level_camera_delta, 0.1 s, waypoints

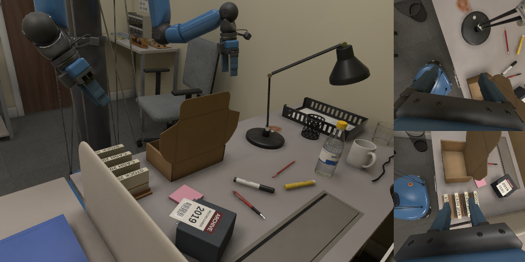R -242 305 722, 55 82 12, 62 -31 -72, 42. L 164 290 1124, 15 98 -9, 22 -12 -97, 94. Base. Camera 566, 4 46 89, 100 -10 0

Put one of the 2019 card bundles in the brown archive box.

R501533500500500500500 L501532500501500501500 B500500500
